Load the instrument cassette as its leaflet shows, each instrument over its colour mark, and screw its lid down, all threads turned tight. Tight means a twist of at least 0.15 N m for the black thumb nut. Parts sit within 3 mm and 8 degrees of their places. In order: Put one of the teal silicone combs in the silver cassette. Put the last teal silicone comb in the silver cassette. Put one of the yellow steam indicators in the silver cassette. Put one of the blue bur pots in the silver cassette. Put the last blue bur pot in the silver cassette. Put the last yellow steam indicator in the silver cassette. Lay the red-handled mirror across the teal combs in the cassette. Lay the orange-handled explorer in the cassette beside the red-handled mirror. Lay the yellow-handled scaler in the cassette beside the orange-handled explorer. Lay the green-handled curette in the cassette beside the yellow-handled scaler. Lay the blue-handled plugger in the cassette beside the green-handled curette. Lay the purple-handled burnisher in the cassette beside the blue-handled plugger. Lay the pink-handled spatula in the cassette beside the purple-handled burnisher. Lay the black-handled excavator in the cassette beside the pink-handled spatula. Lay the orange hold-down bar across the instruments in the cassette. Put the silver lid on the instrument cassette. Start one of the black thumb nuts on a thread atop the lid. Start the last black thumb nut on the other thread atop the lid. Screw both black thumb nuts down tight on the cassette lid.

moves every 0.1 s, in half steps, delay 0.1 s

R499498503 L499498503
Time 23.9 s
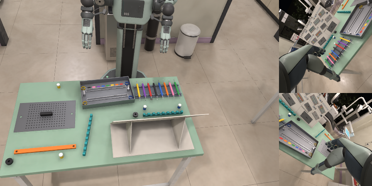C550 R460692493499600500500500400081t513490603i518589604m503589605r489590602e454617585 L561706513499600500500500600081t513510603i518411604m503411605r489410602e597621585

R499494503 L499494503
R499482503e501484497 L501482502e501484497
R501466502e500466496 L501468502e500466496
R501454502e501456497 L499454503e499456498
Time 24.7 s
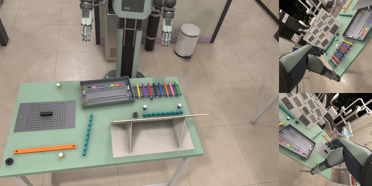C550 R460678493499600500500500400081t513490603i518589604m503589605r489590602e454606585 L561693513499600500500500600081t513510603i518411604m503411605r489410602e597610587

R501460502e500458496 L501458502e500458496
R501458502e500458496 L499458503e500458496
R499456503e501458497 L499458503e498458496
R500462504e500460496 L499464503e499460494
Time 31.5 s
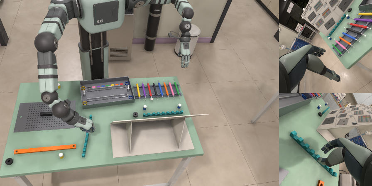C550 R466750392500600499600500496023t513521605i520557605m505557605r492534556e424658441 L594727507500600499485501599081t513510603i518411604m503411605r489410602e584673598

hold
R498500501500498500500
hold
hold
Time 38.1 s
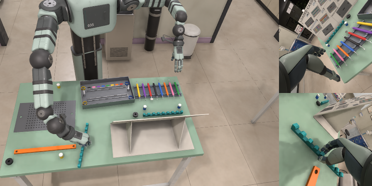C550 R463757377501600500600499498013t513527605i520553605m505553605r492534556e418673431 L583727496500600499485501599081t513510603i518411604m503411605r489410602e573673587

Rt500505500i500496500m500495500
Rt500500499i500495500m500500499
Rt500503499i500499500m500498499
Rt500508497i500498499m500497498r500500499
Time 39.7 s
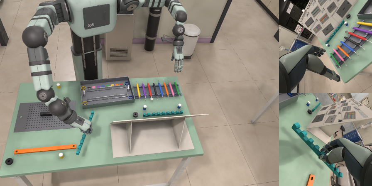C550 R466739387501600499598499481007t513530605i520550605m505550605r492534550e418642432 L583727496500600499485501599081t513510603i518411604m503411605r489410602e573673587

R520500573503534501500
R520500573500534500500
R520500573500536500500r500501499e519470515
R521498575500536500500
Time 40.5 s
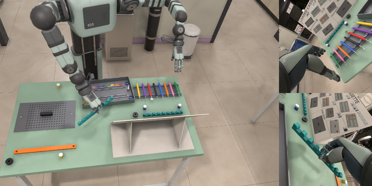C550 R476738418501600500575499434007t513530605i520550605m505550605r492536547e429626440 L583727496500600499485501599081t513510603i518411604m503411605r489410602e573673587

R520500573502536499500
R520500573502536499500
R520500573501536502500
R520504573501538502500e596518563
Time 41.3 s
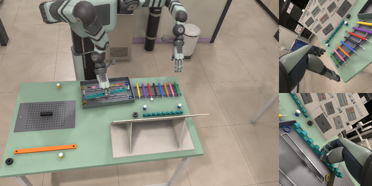C550 R486743450501600500530500404007t513530605i520550605m505550605r492536547e466636458 L583727496500600499485501599081t513510603i518411604m503411605r489410602e573672587

R501546515500508500500e511572483
R498530505e500552482
R496516502e493532483
Re494518488
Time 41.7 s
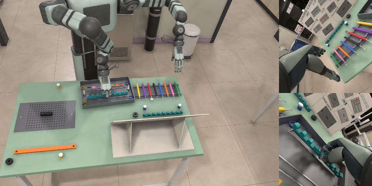C550 R487751452501600500524500403007t513530605i520550605m505550605r492536547e467646455 L583727496500600499485501599081t513510603i518411604m503411605r489410602e573672587

R497502499e491516487
R497500499500502500500e493512490
Re495506494
hold
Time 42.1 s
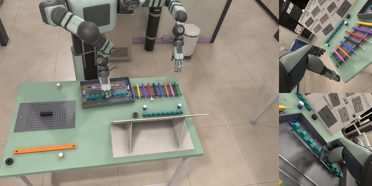C550 R487752452501600500523500403007t513530605i520550605m505550605r492536547e466649452 L583727496500600499485501599081t513510603i518411604m503411605r489410602e573673587

hold
hold
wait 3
R497500499
hold
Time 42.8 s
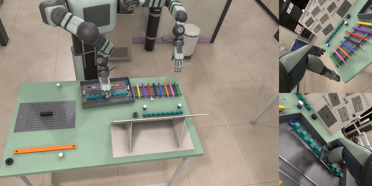C550 R487752452501600500523500403007t513530605i520550605m505550605r492536547e465650452 L583727496500600499485501599081t513510603i518411604m503411605r489410602e573673587

hold
R496498502
hold
R498502501498498501500
R498508501499496503500
R498512501499494503500
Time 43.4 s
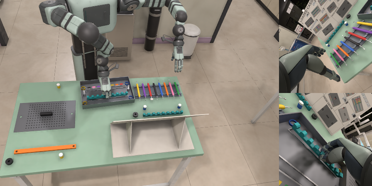C550 R487753452500600500524500403007t513530605i520550605m505550605r492536547e466650452 L583727496500600499485501599081t513510603i518411604m503411605r489410602e573673587

R497512499
R496510502
R496508502
R496506502
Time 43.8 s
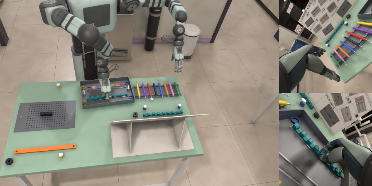C550 R487755452499600499526499403007t513530605i520550605m505550605r492536547e466652452 L583727496500600499485501599081t513510603i518411604m503411605r489410602e573673587

hold
R497498499
hold
hold
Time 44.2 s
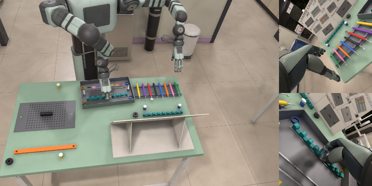C550 R487755452499600499526499403007t513530605i520550605m505550605r492536547e466652452 L583727496500600499485501599081t513510603i518411604m503411605r489410602e573673587

R496500502
hold
hold
hold
R496500502499500498500
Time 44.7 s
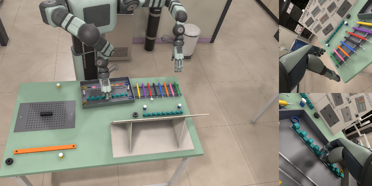C550 R487755452499600499526499403007t513530605i520550605m505549605r492536547e466652452 L583727496500600499485501599081t513510603i518411604m503411605r489410602e573673587

R495500503498500496500
R495504503
R496506502499500498500
R496506502
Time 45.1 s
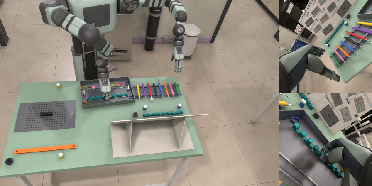C550 R487755452501600498526498404007t513530605i520550605m505549605r492536547e467653453 L583727496500600499485501599081t513510603i518411604m503411605r489410602e573673587

hold
hold
R496506502502500499500
R496504500503500496500t500512496i499494498m500495498
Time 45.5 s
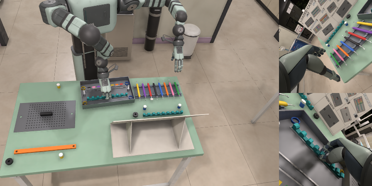C550 R487755452501600498526498404007t513530605i520550605m505549605r492536547e467653453 L583727496500600499485501599081t513510603i518411604m503411605r489410602e573673587

R496502500
R496506500501500497500
R496508502
hold
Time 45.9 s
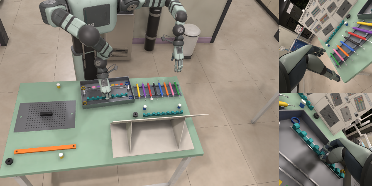C550 R487756452504600499526498404007t513530605i520550605m505549605r492536547e466653452 L583727496500600499485501599081t513510603i518411604m503411605r489410602e573673587

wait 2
Lr500502500
Li501500500m501500500r500521501
Li502500500r501546487
Lm502500500r502551465
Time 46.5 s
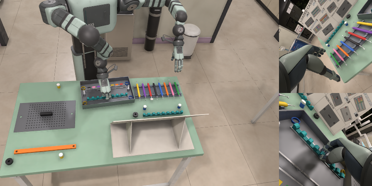C550 R487756452504600499526498404007t513530605i520550605m505549605r492536547e466653452 L583727496500600499485501599081t513510603i518411604m504411605r489422603e573672587

Lr502535454
hold
hold
hold
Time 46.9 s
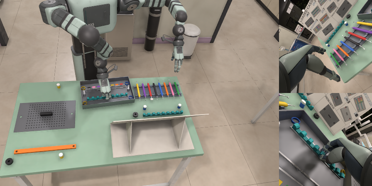C550 R487756452504600499526498404007t513530605i520550605m505549605r492536547e466653452 L583727496500600499485501599081t513510603i520411604m505411605r491467560e573672587

R497500499 Lr500499498
hold
hold
hold
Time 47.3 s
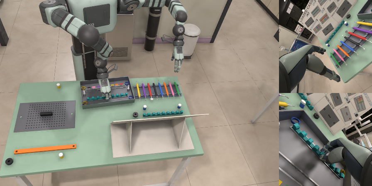C550 R487756452504600499526498404007t513530605i520550605m505549605r492536547e466653452 L583727496500600499485501599081t513511603i520411604m505411605r492466555e573673587

hold
R498498501
hold
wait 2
R496504502t500508498i499496499m500496499 L493502481t500498501i500505501m500502500
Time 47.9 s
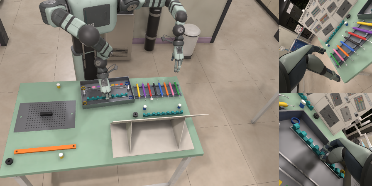C550 R487756452503600499526498404007t513530605i520550605m505550605r492536547e466653452 L583727496500600499485501599081t513511603i520411604m505411605r492466555e573673587

R496508502t500502500i500499500m500499500 L486506460t500495501i500508501m500506500
R496508500t500499500i500501500m500501500 L481512438t500492501i500511501m500509500e534380419
L477518422t500490501i500510500m500510500
Rt500499499m500502500 L471522405t500489500i500511500m500511500
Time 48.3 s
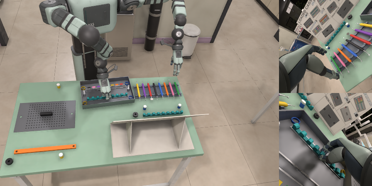C550 R487756452504600499526498404010t513528605i520551605m506550605r492536547e466653452 L581729486501600500485500599073t513504604i520421606m505417605r492466555e578657578

R496504502i500501500 L470520396499500503500t500489500i500511500m500511500
Rt500497500i500504500m500506501 L467522393t500489500i500511500m500511500
R495500503t500493500i500507500m500510502r500499503 L467522393t500489500i500511500m500511500
R495484503t500492500i500505500m500512502r500499504 L470520394t500489500i500510500m500511500
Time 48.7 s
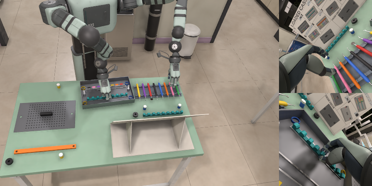C550 R487756452504600499526498404013t513526605i520553605m505550603r492536547e466654452 L576734465500600501485499599046t513491605i520434606m505431605r492466555e579643548

R496462500t500496500m500508502r500499504 L470520394t500490500i500505500m500511500
R483438493500498500500m500501500r500499505 L470522396t500495500i500504500m500505500
R466428482500492500500t500501500m500497500r500499504 L471526400t500497500m500504500
R441436465500486500500 L473534413
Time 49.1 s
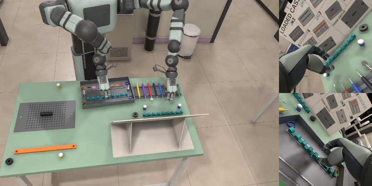C550 R484747451503600499528498404025t513520605i520557605m505560606r492534553e464647451 L571739442500600500485500599027t513481605i520442606m505441605r492466555e573645523

R420454451500482500500r500500502e380448434 L476542429t501487497i500507498m500507498r500500499
R412470449501480502500e344468426 L485542458t500498500i501500500m500501500r500501500
R415480450501480502500e324474439 L491536482i500499500m500499500
R420482454500480500500 L496524497t499504501r500500501
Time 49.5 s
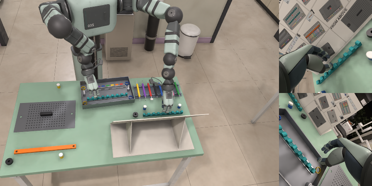C550 R466738439502600500542499409023t513521605i520557605m505557605r492534555e432634437 L567749428501600500485500599020t513477604i520444605m505445605r492466555e565654507

R423482457498480501500 L499512503
R421482456498480501500 L500504504
R418482450498480501500
R416482447500480500500 L499500503
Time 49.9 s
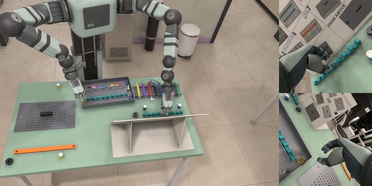C550 R451735430502600500552499415023t513521605i520557605m505557605r492534555e396635436 L567751429501600500485500599023t513478605i520443605m505443605r492466556e565656507

R419482450501478502500e339560584
R423484452499480503500e370568588
R428486457498482501500e401590583
R443486464498484501500e430626573
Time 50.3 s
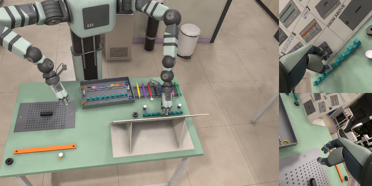C550 R434731419501600500564499423023t513521605i520557605m505557605r492534555e360647454 L567751428501600500485500599023t513478605i520443605m505443605r492466556e565656507

R454488472498486501500e462632556
R454490477499488503500
R452490478499490503500
R458488477499490503500e493508513
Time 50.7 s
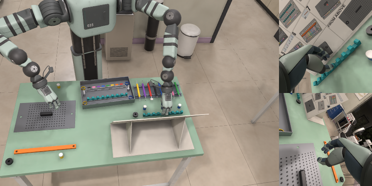C550 R423729412502600499572499431023t513521605i520557605m505557605r492534555e350675469 L567751428501600500485500599023t513478605i520443605m505443605r492466556e565656507

R472492485e494492505
R489496497500498500500e499490498
hold
hold
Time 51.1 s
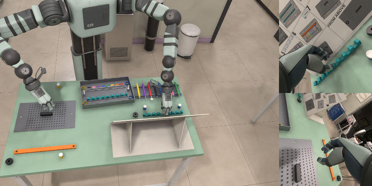C550 R419729410501600500574499433023t513521605i520557605m505557605r492534555e349675470 L567751428501600500485500599023t513478605i520443605m505443605r492466556e565656507

R499496503
hold
hold
L502500504
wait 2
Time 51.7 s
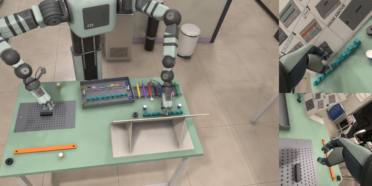C550 R419728410501600500574499433023t513521605i520557605m505557605r492534555e349675470 L567751428501600500485500599023t513478605i520443605m505443605r492466556e565656507

hold
L509506509498500501500
L515514515
L512524514
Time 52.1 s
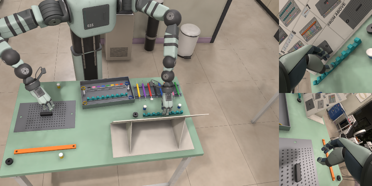C550 R419728410501600500574499433023t513521605i520557605m505557605r492534555e349675470 L568752430501600499485501599023t513478605i520443605m505443605r492466556e566657508

L505528506
L501526502
L500516500
L499508503
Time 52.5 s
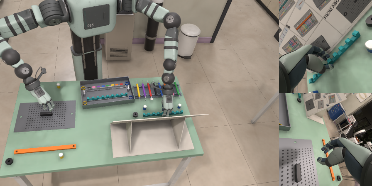C550 R419728410501600500574499433023t513521605i520557605m505557605r492534555e349675470 L569758430501600499485501599023t513478605i520443605m505443605r492466556e565661507

hold
hold
hold
Lt500498500i500501500m500501500
Lt500494500i500505500m500505500
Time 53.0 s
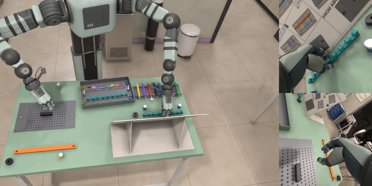C550 R419728410501600500574499433023t513521605i520557605m505557605r492534555e349675470 L569758430501600499485501599023t513478605i520443605m505443605r492466556e565661507

hold
Lt500495500i500505500m500505500
Lt500495500i500505500m500505500
Lt500496500i500505500m500505500
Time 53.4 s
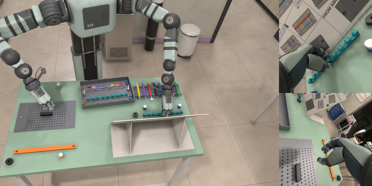C550 R419728410501600500574499433023t513521605i520557605m505557605r492534555e349675470 L569758430501600499485501599012t513472605i520448605m505448605r492466556e565661507

Li500502500m500503500
Lt500496498i500502499m500501499
Lt501491497i499503498m500503498r500500498
Lt501488496i499505498m499505497
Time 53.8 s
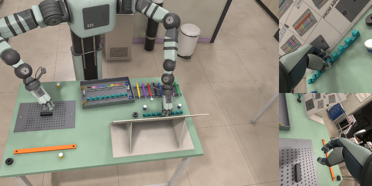C550 R419728410501600500574499433023t513521605i520557605m505557605r492534555e349675470 L569758430501600499485501599009t513472605i520450606m505450606r492466556e565661507

L501494502r500500497
L501478502i499506498
L502456504m500505498r500500498
L500436504r500500498e510462515
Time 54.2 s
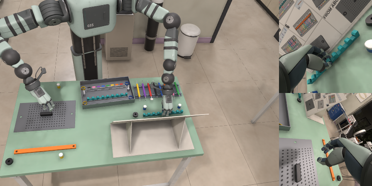C550 R419728410501600500574499433023t513521605i520557605m505557605r492534555e349675470 L569756430501600499485501599008t513470604i520450605m505450605r492466553e566660507

R500498504 L497426506
L478434514r500500498
L454454524
L428476535500498500500r500500498
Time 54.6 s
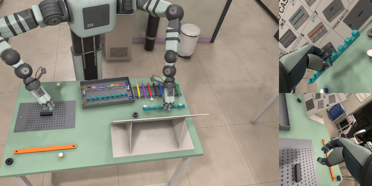C550 R419728410501600500574499433023t513521605i520557605m505557605r492534555e349675470 L567743431501600499485501599008t513470604i520450605m505450605r492466551e568650511

L409488545500496500500
L400496550r500499498
L400498550500498500500e488492486
L400500550500498500500
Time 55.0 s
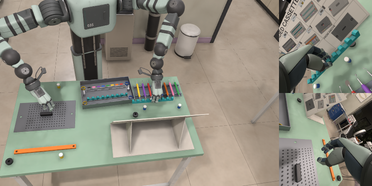C550 R419728410501600500574499433023t513521605i520557605m505557605r492534555e349674470 L549740440501600499483501599008t513470604i520450605m505450605r492466549e567644512

L400500550500498500500
L400500550500498500500r500499499
L398500551501498502500
L398502551501496502500
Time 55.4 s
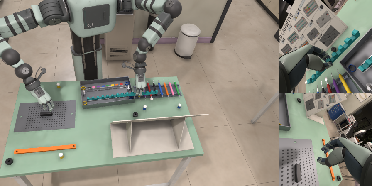C550 R419728410501600500574499433023t513521605i520557605m505557605r492534555e349674470 L525740451501600499481501598008t513470604i520450605m505450605r492464547e558642502

L398502551
L398500551e395506428
L400502550503498501500e377508433
L403506548503496501500e366514442
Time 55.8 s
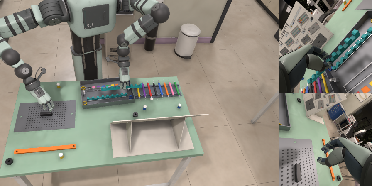C550 R419728410501600500574499433023t513521605i520557605m505557605r492534555e349675470 L505740460501600499480501598008t513470604i520450605m505450605r492464547e543643491

L410512545500496500500e366522455
L431526536e397534471
L457540525
L483544511
